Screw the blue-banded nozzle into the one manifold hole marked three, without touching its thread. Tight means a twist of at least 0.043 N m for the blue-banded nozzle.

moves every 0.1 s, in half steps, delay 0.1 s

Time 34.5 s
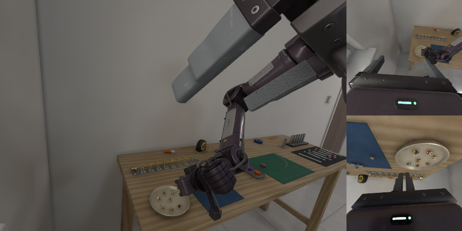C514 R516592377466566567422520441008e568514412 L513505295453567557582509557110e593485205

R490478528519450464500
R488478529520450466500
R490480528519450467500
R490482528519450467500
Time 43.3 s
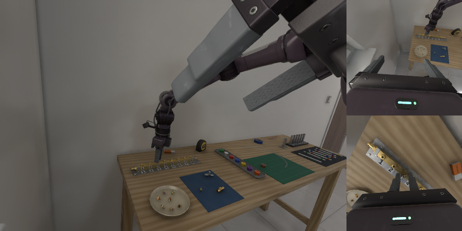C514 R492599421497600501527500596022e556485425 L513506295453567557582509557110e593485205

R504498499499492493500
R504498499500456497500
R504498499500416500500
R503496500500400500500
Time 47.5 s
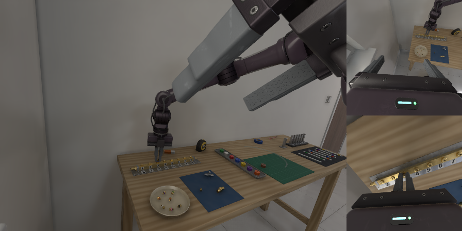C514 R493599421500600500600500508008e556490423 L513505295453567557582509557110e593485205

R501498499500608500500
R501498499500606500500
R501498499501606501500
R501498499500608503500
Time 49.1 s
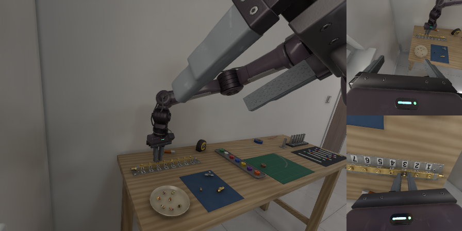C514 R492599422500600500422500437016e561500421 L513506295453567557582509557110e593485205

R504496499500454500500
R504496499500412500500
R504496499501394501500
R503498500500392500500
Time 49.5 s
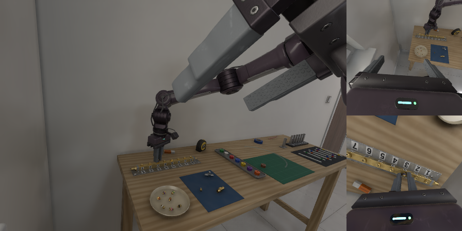C514 R493599421500600500449500414016e560498421 L513505295453567557582509557110e593485205

R501498499500392500500
R503496497500392500500
R504496499500392500500
R504496499500392500500
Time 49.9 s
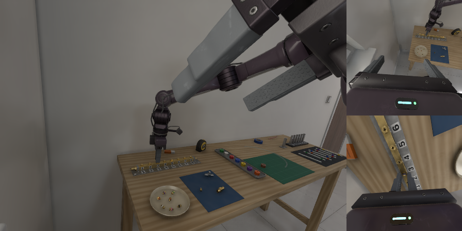C514 R492599422500600500529500404016e559495422 L513506295453567557582509557110e593485205

R504498499500392500500
R501498499500392500500
R503498500501392501500
R504496499501392501500
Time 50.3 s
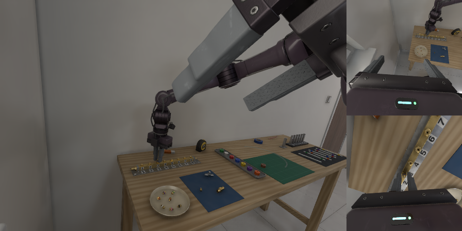C514 R492599421500600500590500457016e557492422 L513505295453567557582509557110e593485205

R503496497500392500500
R503498497500392500500
R504498499500392500500
R503496500500392500500e483484493
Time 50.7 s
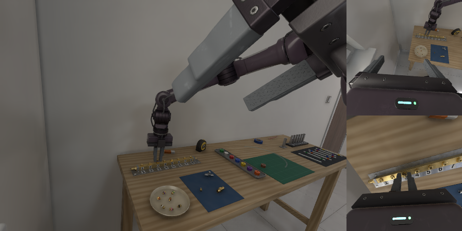C514 R493599421500600500593500538016e556490423 L513505295453567557582509557110e593485205

R503496500500392500500
R501496499501392501500
R503498497501392501500
R503498497500392500500
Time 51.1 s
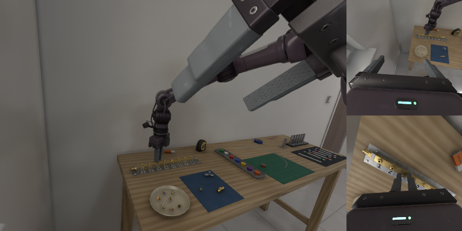C514 R493599422500600500534500594016e554486423 L513505295453567557582509557110e593485205

R503498497500392500500
R503498497500392500500
R504496499500392500500
R501496499500392500500
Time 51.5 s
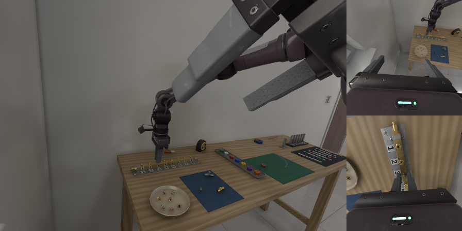C514 R493599421500600500445500583016e552483423 L513505295453567557582509557110e593485205

R503498500500394500500
R503498497500400500500
R504496499500438500500
R503496497500480500500
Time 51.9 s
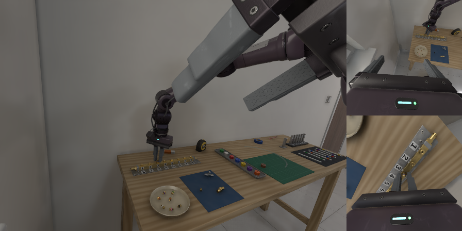C514 R493599422500600500404500528016e551481422 L513505295453567557582509557110e593485205

hold
hold
R503498500500500500484
hold
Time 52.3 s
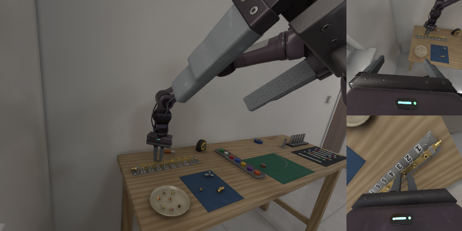C514 R493599421500600500402500519016e551480422 L513505295453567557582509557110e593485205

hold
hold
hold
hold
R501498499501508501500
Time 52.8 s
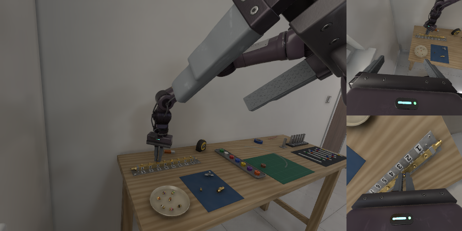C514 R493599422500600500402500519008e551480422 L513505295453567557582509557110e593485205

R501498499501546501500
R501498499500586500500
R501498499500604500500
R501498499501608501500
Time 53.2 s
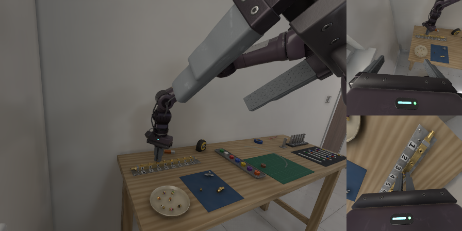C514 R493599422501600500420500560008e552483422 L513505295453567557582509557110e593485205

R501498499500608503500
R501498499500608503500
R501498499500608500500
R501498499500608500500
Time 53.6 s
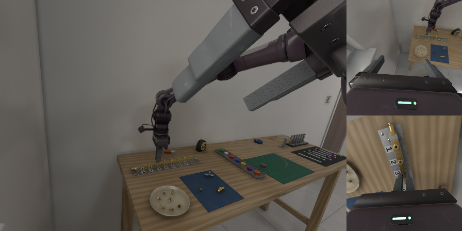C514 R493599422500600500480500598008e553485423 L513505295453567557582509557110e593485205

R501498499501608501500
R501498499501608501500
R501498499500608500500e498510491
R501498499499608501500
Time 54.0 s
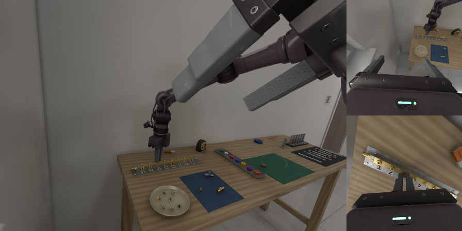C514 R493599421500600500567500574008e555488423 L513505295453567557582509557110e593485205

R501498499501608501500
R501498499501606501500
R501498499500606500500
R501498499500608500500
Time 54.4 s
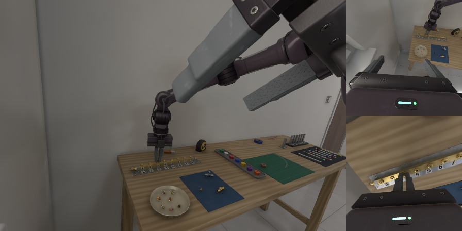C514 R493599421500600500599500512008e556490423 L513505295453567557582509557110e593485205

R501498499501608501500
R501498499501608501500
R501498499499608501500
R501498499499608501500
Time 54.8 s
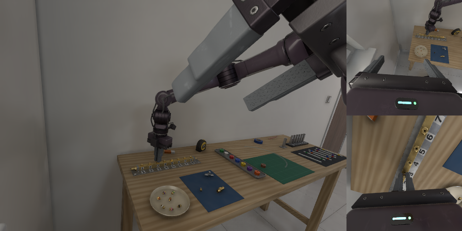C514 R493599421500600501576500435008e558493422 L513505295453567557582509557110e593485205

R501498499501608501500
R501498499501608501500
R501498499500608500500
R501498499500608500500
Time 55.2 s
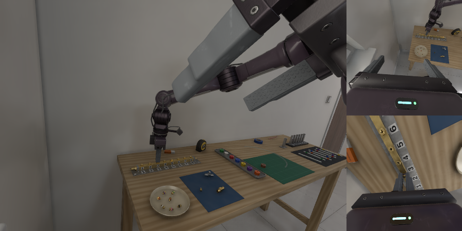C514 R493599421500600501503501400008e560497422 L513505295453567557582509557110e593485205

R501498499500608503500e500510494
R501498499500600503510
R501498499500562500508
hold
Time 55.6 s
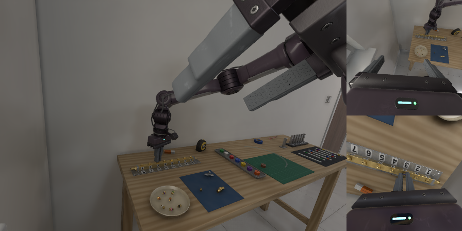C514 R493599422500600500429500429008e561499421 L513505295453567557582509557110e593485205

R501498499501502501500
hold
hold
R506496498500492500500
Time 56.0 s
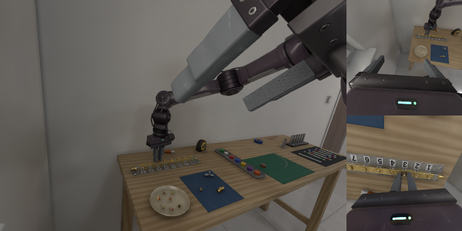C514 R492599422500600501423500436016e561500421 L513506295453567557582509557110e593485205

R506496498500454500500
R503498497500412500500
R501498499500394500500
R503496500500392500500
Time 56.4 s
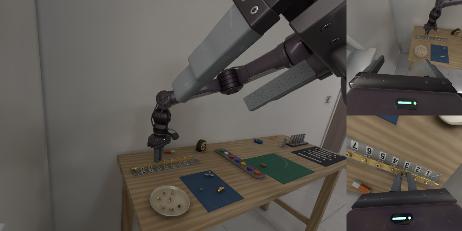C514 R493599421500600500459500409016e560498421 L513505295453567557582509557110e593485205

R503496500500392500500
R504498499500392500500
R504498499500392500500
R503496497500392500500
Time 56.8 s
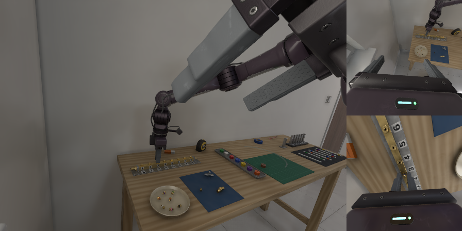C514 R493599422500600500530500405016e559495422 L513505295453567557582509557110e593485205

R503496497500392500500
R503496497500392500500
R503498500501392501500
R503498500501394501500
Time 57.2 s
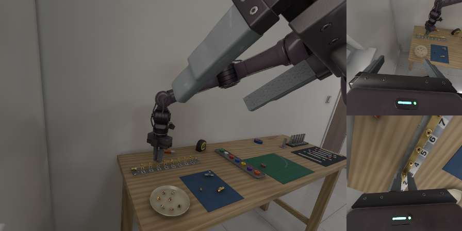C514 R492599421500600500591500459016e557492422 L513505295453567557582509557110e593485205

R504496499500394500500
R503496497500392500500
R503498497500392500500
R503498497500392500500
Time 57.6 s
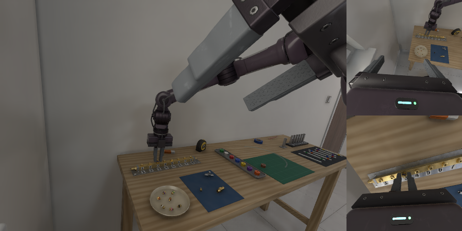C514 R493599422500600500592500539016e556490423 L513505295453567557582509557110e593485205

R503496500500392500500
R503496500500392500500e486484494
R504498499500392500500
R503498497501392501500
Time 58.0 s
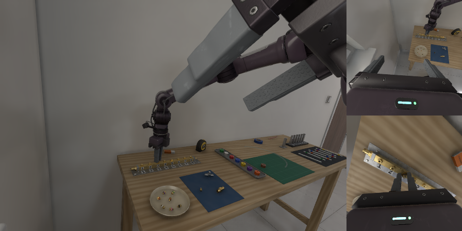C514 R493599422500600500533500594016e554486423 L513506295453567557582509557110e593485205

R503498497501392501500
R503496500500392500500
R503496500500392500500
R503498497500392500500
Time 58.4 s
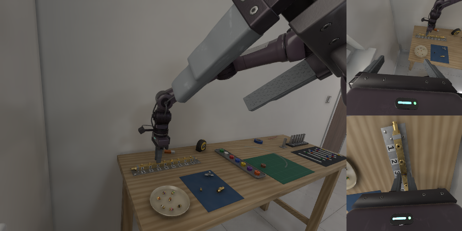C514 R493599422500600501453499588016e553483423 L513505295453567557582509557110e593485205

R503498497500392500500
R503496497500400500500
R504496499500438500500
R503498500500480500500
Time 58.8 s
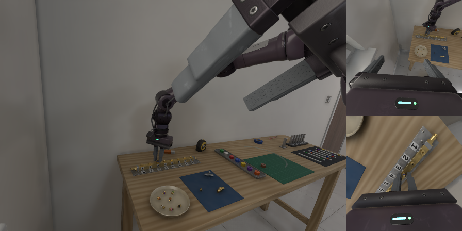C514 R493599421500600500404500526016e551481422 L513505295453567557582509557110e593485205

R503498500
hold
R503498497500500500485
hold
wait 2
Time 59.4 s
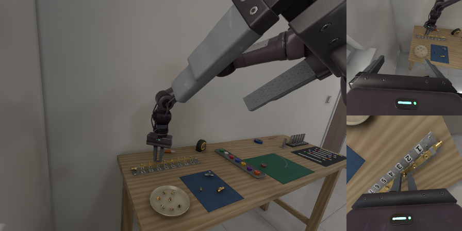C514 R492599421500600500402500517016e551481422 L513505295453567557582509557110e593485205

hold
hold
R503496500500508500500
R501496499500546500500
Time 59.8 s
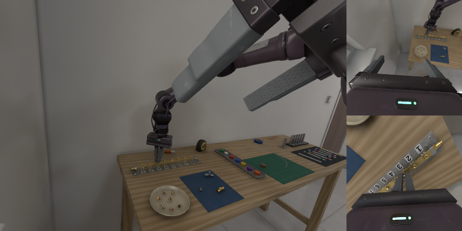C514 R493599421500600500402500517007e551481422 L513505295453567557582509557110e593485205

R501498499500588500500
R501498499501604501500
R501498499501608501500
R503498500500608500500
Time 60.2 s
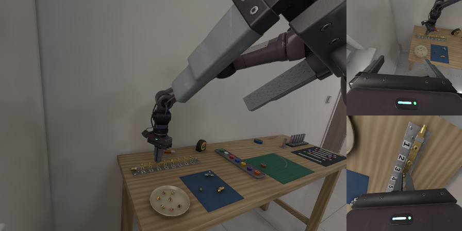C514 R493599421500600501433500574008e552484422 L513505295453567557582509557110e593485205

R501498499500608500500
R501498499501608501500
R501498499501608501500
R501498499500608503500e502510496
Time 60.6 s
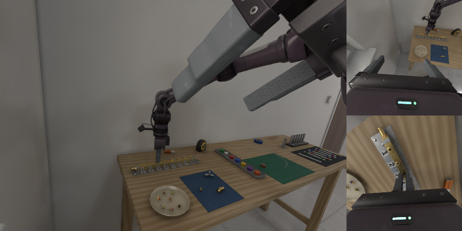C514 R493599421500600500510499600008e554487422 L513505295453567557582509557110e593485205

R501498499500608503500
R501498499500608500500
R501498499500608500500
R501498499501608501500
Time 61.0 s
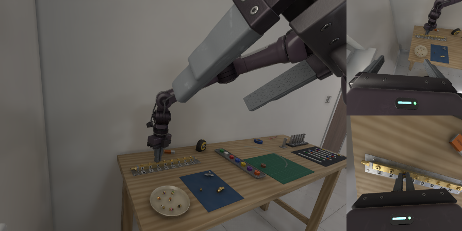C514 R493599422500600500574500568008e555488422 L513505295453567557582509557110e593485205

R501498499501608501500
R501498499499608501500
R501498499500608503500
R501498499501608501500
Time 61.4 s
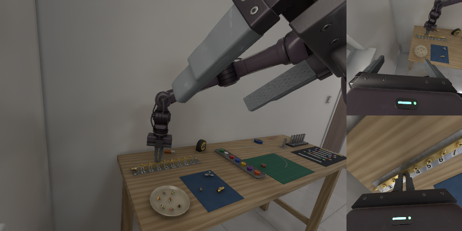C514 R493599422500600500600500491008e557491422 L513505295453567557582509557110e593485205

R501498499500608500500
R501498499500608500500
R501498499501608501500
R501498499501608501500
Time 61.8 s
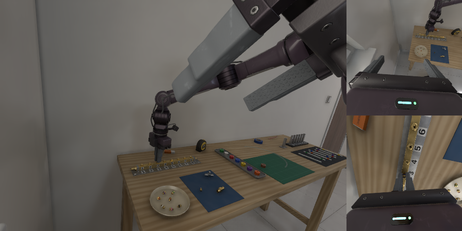C514 R493599422501600500561500420008e558495421 L513505295453567557582509557110e593485205

R501498499500608503500e499510496
R501498499500608503500
R501498499500608500500
R501498499500608500500
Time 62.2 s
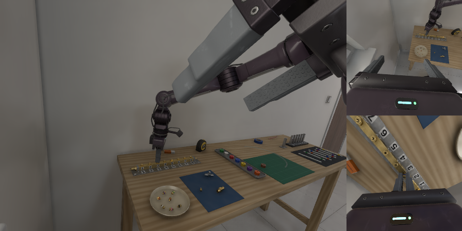C514 R493599421500600500482500402008e560497422 L513505295453567557582509557110e593485205

R501498499501600501510
R501498499501562501508
hold
hold
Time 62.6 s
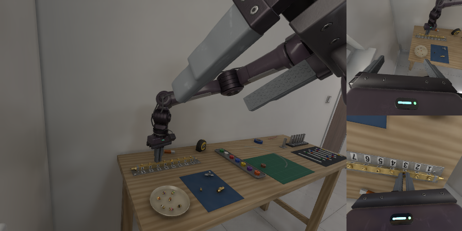C514 R493599421500600500424501435008e561500420 L513505295453567557582509557110e593485205

hold
hold
R504496499500492500500
R504496499500454500500
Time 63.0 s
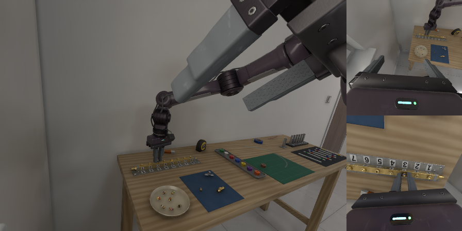C514 R492600422500600501423500436016e561500420 L513505295453567557582509557110e593485205

R503496497500414500500
R503498497500394500500
R504498499500392500500
R503496500500392500500
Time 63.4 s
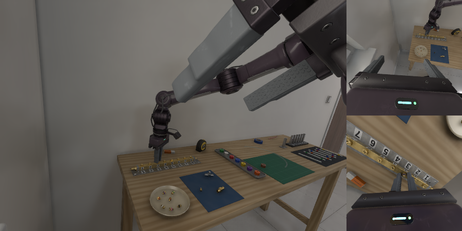C514 R493600421500600500469501405016e560498421 L513505295453567557582509557110e593485205

R504496499500392500500
R503496497500392500500
R501498499500392500500
R501498499500392500500
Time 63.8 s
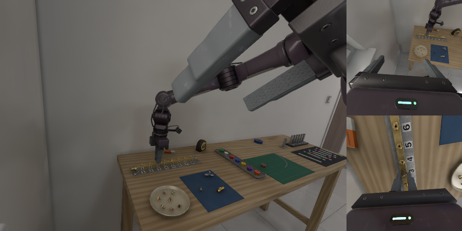C514 R493599422500600500549500413016e559495422 L513505295453567557582509557110e593485205

R504496499500392500500
R504496499500392500500
R504498499500392500500
R503498497501392501500
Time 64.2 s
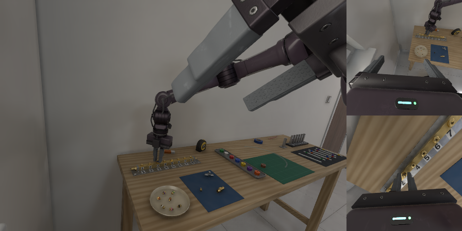C514 R493599422500600500598500478016e557492422 L513505295453567557582509557110e593485205

R503496497501394501500
R501496499500394500500e483484493
R503498500500392500500
R503496500500392500500
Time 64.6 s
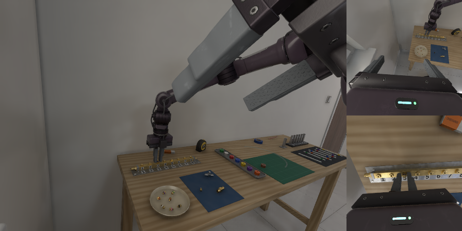C514 R492599421500600500576500565016e555488423 L513505295453567557582509557110e593485205

R504498499500392500500
R501498499500392500500
R503496497500392500500
R503496497500392500500
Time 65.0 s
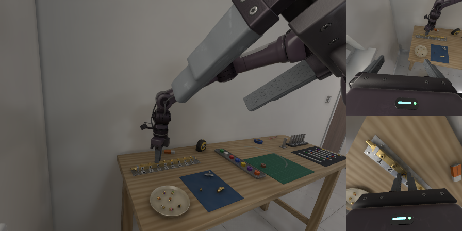C514 R492600422500600500503500600016e553485422 L513505295453567557582509557110e593485205

R504498499500392500500
R504498499500392500500
R501496499500392500500
R501496499500392500500
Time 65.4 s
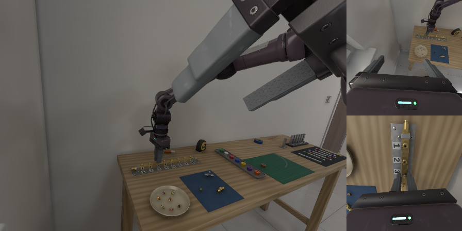C514 R493599422500600500428500569016e551482422 L513505295453567557582509557110e593485205

R503498497500400500500
R504498499500438500500
hold
hold
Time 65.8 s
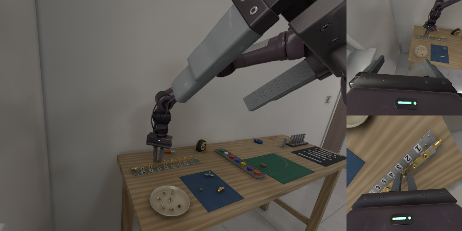C514 R492599421500600500402500517016e550481422 L513505295453567557582509557110e593485205

hold
R504496499500500500484
hold
hold
R501498499
